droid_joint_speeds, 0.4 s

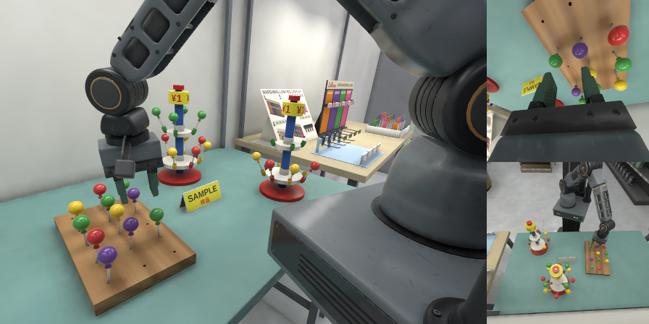R joints -48 43 95 -10 44 55, 400 345 138, 6 -10 -99, 0 99 -10, 44. Torso joints 536. Base. Camera -72 400 365, 81 -49 -34, -49 -87 7

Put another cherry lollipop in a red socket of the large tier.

[-0.22, 0.21, -0.31, 0.31, 0.00, -0.19, 0.54, 0.000, 0.000, 0.000, 0.000]
